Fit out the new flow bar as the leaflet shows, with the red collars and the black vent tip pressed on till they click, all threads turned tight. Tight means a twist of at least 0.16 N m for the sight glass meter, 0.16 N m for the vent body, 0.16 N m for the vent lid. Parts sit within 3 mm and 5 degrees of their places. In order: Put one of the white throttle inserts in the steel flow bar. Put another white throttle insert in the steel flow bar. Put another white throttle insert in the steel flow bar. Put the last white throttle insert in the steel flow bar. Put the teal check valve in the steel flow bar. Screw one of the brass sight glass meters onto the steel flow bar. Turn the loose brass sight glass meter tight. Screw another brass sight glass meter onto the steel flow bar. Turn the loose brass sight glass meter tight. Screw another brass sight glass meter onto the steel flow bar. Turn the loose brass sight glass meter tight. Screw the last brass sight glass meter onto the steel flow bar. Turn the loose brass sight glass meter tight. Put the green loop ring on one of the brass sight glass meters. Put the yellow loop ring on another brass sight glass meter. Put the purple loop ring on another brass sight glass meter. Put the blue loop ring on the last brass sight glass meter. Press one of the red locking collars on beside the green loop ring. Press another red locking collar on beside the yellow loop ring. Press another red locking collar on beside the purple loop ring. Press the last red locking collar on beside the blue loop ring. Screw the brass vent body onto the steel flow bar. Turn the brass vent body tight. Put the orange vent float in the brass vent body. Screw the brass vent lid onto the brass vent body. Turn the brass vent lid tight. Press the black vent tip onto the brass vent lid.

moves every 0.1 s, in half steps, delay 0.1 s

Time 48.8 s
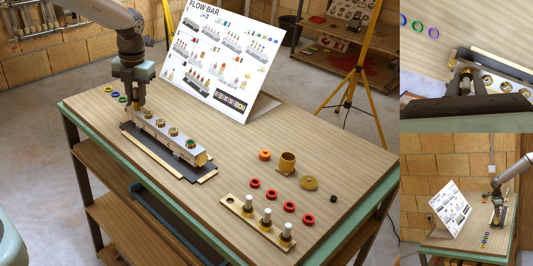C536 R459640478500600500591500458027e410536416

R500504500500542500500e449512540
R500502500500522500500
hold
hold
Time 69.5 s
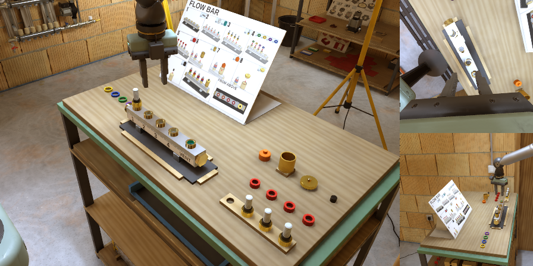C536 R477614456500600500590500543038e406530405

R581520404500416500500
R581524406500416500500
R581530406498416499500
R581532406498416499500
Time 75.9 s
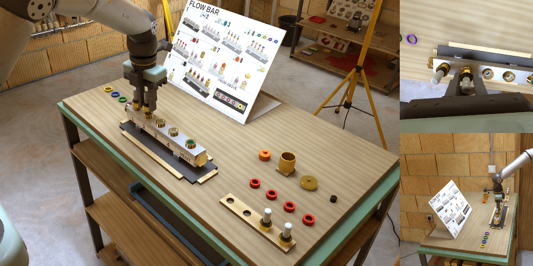C536 R468637467500600500583500444027e435539393

R500506500
R500508500
R500508500
R500508500
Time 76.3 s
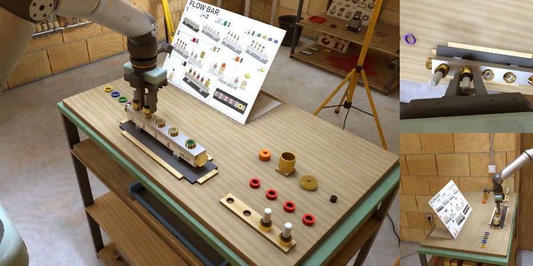C536 R468639468500600500583500444027e436539393

R500506500
hold
hold
R500508500500548500500
R500508500500596500500
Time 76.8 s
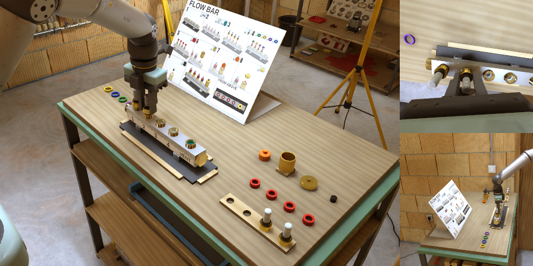C536 R468639468500600500583500444027e436539394

R501508498500614500500
R501508498500614500500
R501508498500614500500
R501506498500616500500
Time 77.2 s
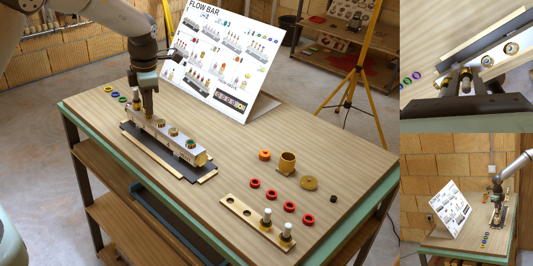C536 R468639468500600500519500402027e431537397

R501506498500616500500
R501506498500616500500
R501506498500616500500
R501506498500616500500
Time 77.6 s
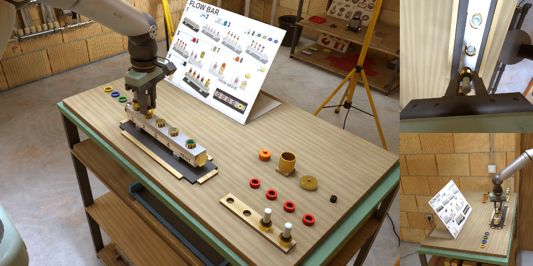C536 R468639468500600500438500422027e426536402

R501506498500616500500
R501506496500616500500
R501506496500616500500
R499506497500616500500
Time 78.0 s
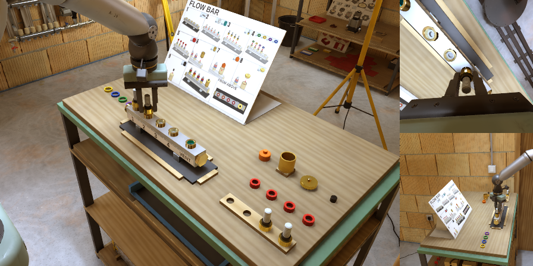C536 R468639468500600500400500497027e421535405

R499506497498616499500
R499506497500616500500
R499506497500616500500
R499506497499616502500
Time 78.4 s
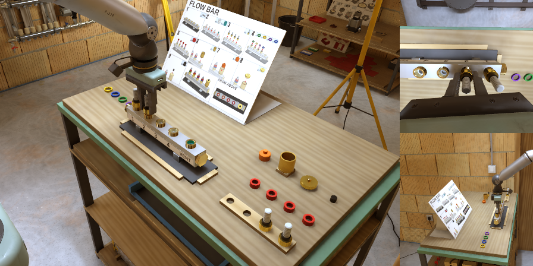C536 R468640468500600500433500574027e416535409

R499506497499616502500
R499506497500616500500
R499506497500616500500
R499504497499616502500
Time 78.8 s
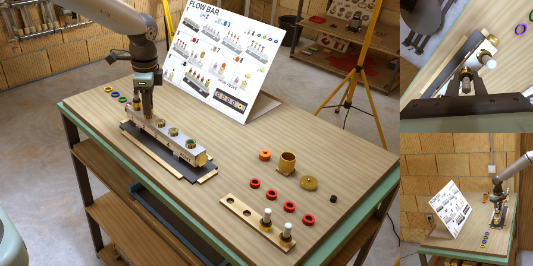C536 R468640468500600500513500599027e412535413

R498504499500616500500e474508527
R498504499500616500500
R498504499500614500500
R500504500500614500500
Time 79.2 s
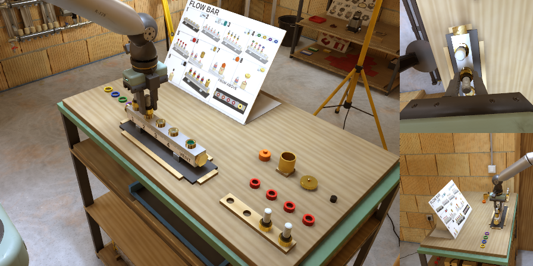C536 R468640468500600500584500554027e407537418

R500504500500616500500
R500504500500614500500
R500504500500602500500
R500504500500586500500
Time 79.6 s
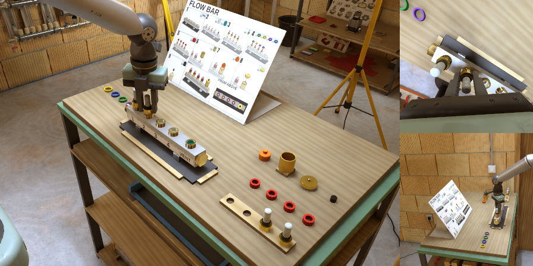C536 R468640468500600500598500482027e402539423

R500504500500562500500
R500504500500542500500
R500504500500522500500
R500504500500508500500
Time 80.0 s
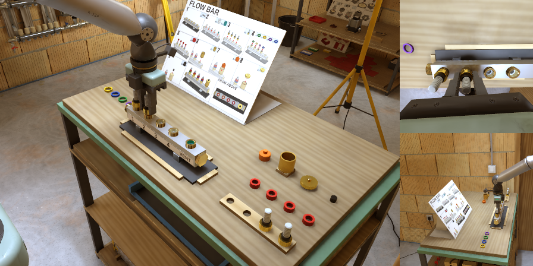C536 R468640468500600500573500432027e399540426

hold
hold
R500500500
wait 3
R500500500500500500511
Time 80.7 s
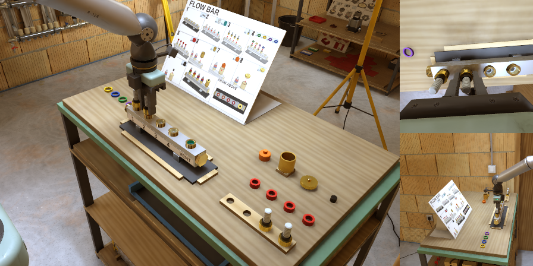C536 R468640468500600500569500427027e399540426

hold
hold
hold
R500502500500482500500
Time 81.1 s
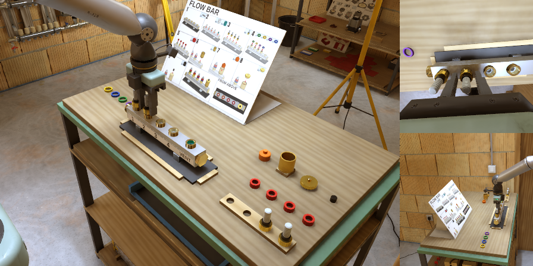C536 R468640468500600500569500427038e399540426

R500502500500438500500
R500502500500402500500
R501502498500388500500
R501502498500386500500
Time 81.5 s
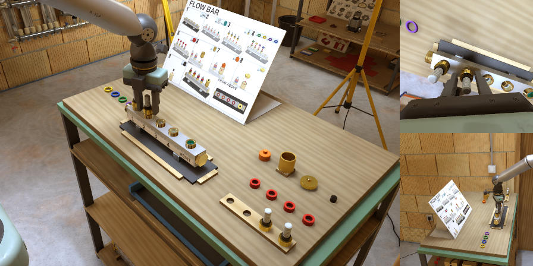C536 R468640467500600500596500472038e401539423

R500500500500386500500
R500500500499386502500
R500500500499386502500
R500498500500386500500
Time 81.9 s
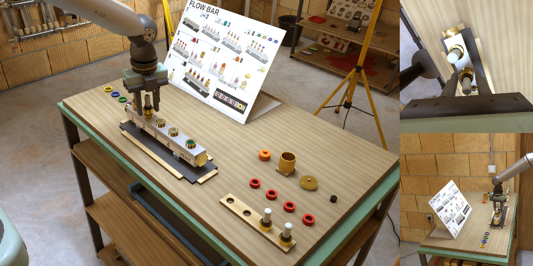C536 R468640467500600499584501555038e407537418

R500498500500386500500
R500500500500386500500
R500502500499386502500
R500500500499386502500
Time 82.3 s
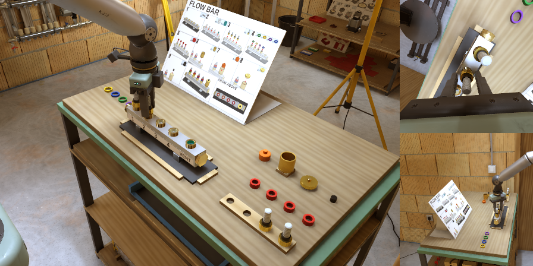C536 R468640467501600500523500597038e411536414

R500500500500388500500
R500500500502388501500
R500500500499386502500
R502500501500386500500
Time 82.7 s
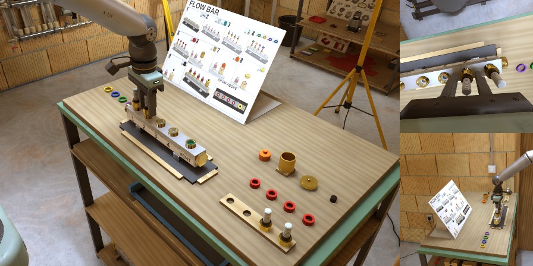C536 R468640467500600500433500574038e416535410

R500500500500386500500
R498500499500386500500
R500502500500386500500
R500500500500386500500
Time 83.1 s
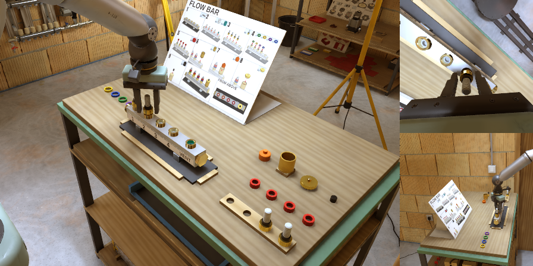C536 R468640467500600500400500496038e420535406

R500500500500386500500
R500500500500386500500
R500500500500386500500
R500500500500386500500
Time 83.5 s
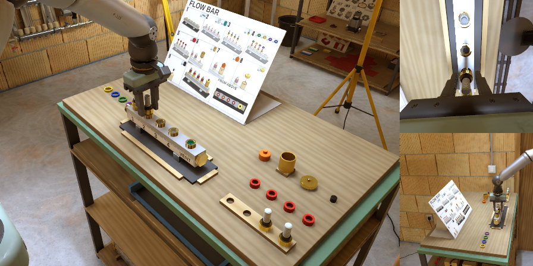C536 R468640467500600500438500421038e425536402

R500500500499386502500
R500500500499386502500
R500500500500388500500
R500500500500392500500
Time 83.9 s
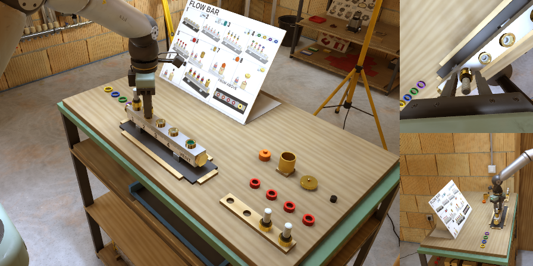C536 R468640467500600500520500402038e431537398

R500502500500404500500
R502500501502424501500
R500500500502446501500
R500500500500466500500
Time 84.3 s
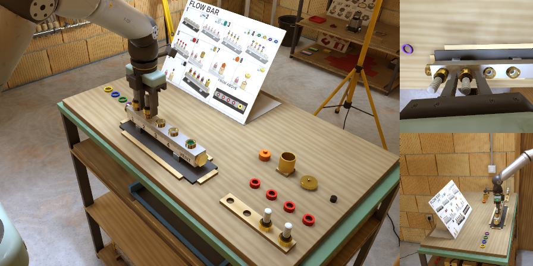C536 R468640467500600500573500431038e436539394

R498500499500484500500
R500500500500496500500
R500500500
hold
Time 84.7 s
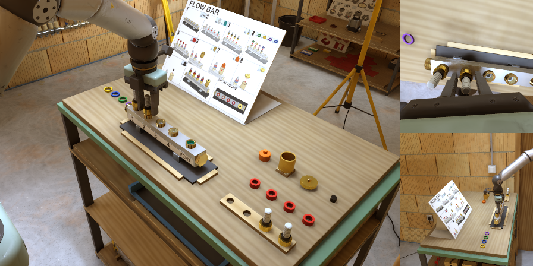C536 R468640467500600500583500444038e437540393

R500500500500500500462
hold
hold
hold
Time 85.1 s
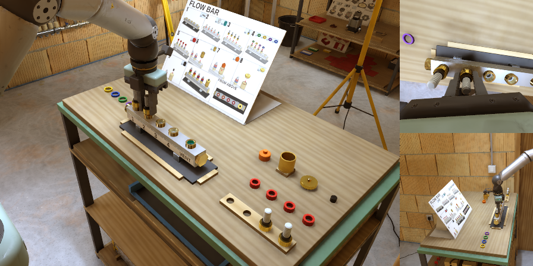C536 R468640467500600500583500444026e437540394

R500500500500518500500
R500500500500562500500
R500500500500600500500
R500500500500612500500
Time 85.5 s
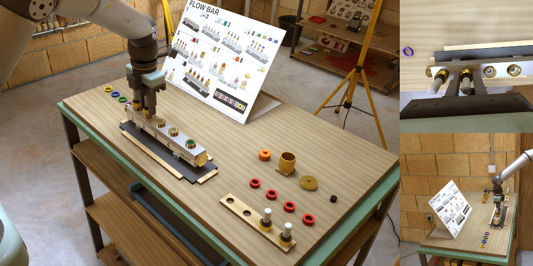C536 R468640468500600500561500421026e435539395

R500500500500614500500
R501500498500614500500
R501500498500614500500
R501500498500614500500
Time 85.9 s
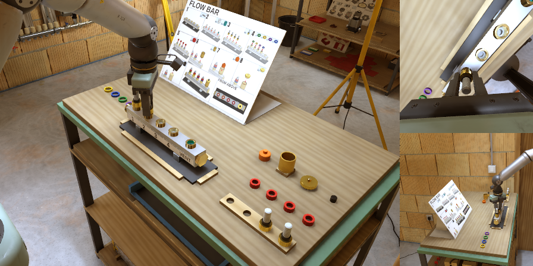C536 R468640468500600500480500402026e429537399

R501500498500614500500
R501500498500614500500
R501500498498614499500
R501500498498614499500
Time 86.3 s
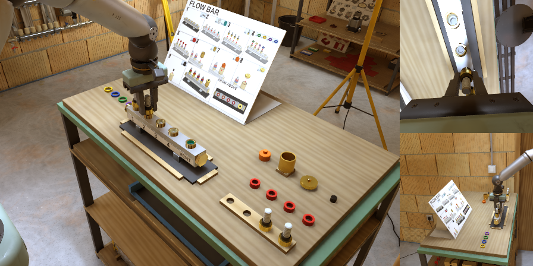C536 R468640468500600500412500452026e424536403

R501500498500614500500
R501498498500614500500
R501498498498614499500
R499498497498614499500
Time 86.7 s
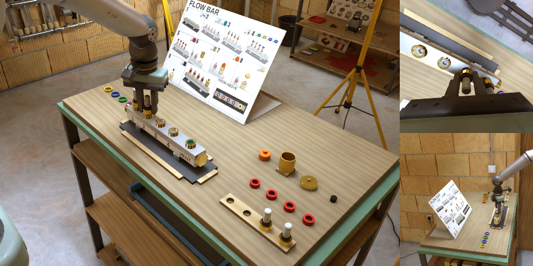C536 R468640468500600500407500536026e420535407

R499498497500614500500
R499498497500614500500
R499498497500614500500
R499498497500614500500
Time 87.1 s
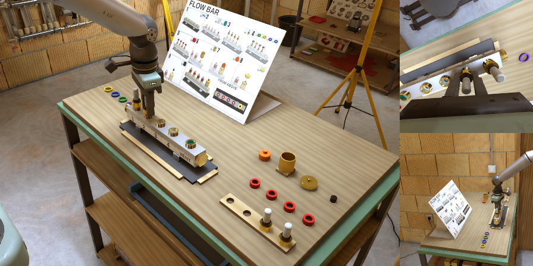C536 R468641468500600500467500594026e415535410

R499498497500614500500
R498498499500614500500
R498498499500614500500
R498498499500614500500e473506525
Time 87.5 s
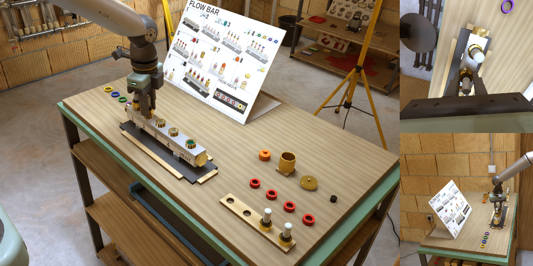C536 R468641468500600500551500586026e411536414

R498498499500614500500
R500498500500612500500
R500498500500612500500
R500498500500614500500
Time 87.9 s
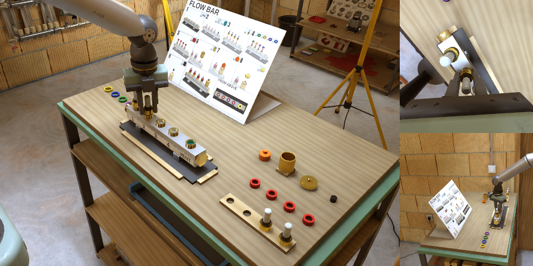C536 R468641467500600500598500518026e405537420

R500498500500610500500
R500496500500596500500
R500496500500576500500
R500496500500554500500
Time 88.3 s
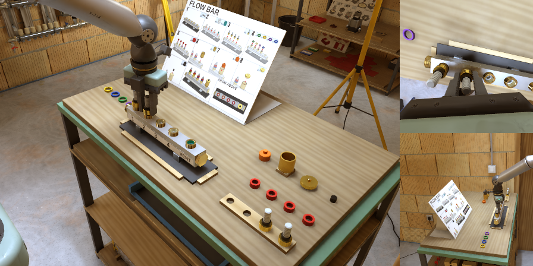C536 R468641467500600500583500444026e401539424

R500496500500534500500
R500496500500516500500
hold
hold
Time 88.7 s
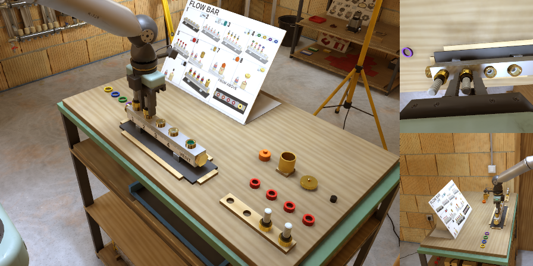C536 R468641468500600500569500427026e399540426

hold
hold
R500494500
R500492500
hold
hold
R500500500
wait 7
R500500500500500500512
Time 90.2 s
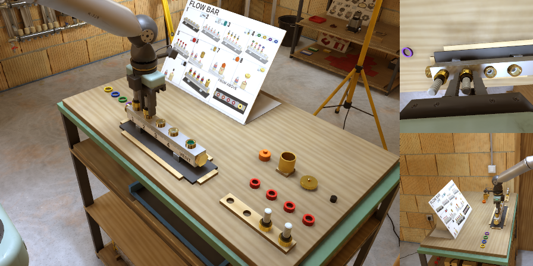C536 R468641468500600500569500427026e399541426

hold
hold
hold
R500500500500494500500
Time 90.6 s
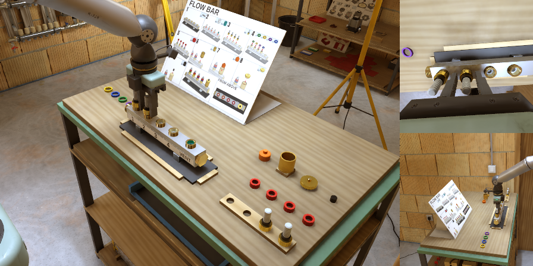C536 R468641468500600500569500427038e399541426

R500496500500456500500
R500494500500414500500
R501494498500392500500
R500498500500386500500
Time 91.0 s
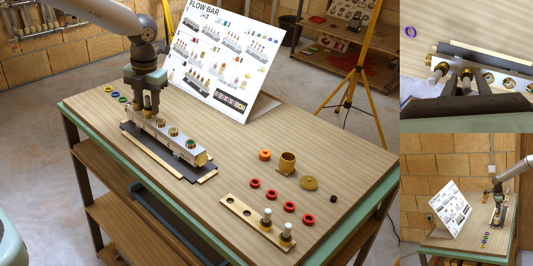C536 R468640467500600500593500463038e401539424

R502500501500386500500
R500500500500386500500
R500500500500386500500
R500498500499386502500
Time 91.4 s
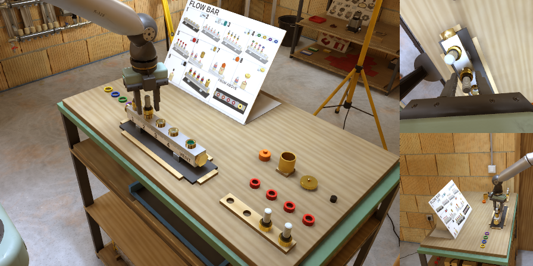C536 R468640468500600500588500548038e406537419

R500500500499386502500
R500500500500386500500
R500500500500388500500
R500500500500386500500
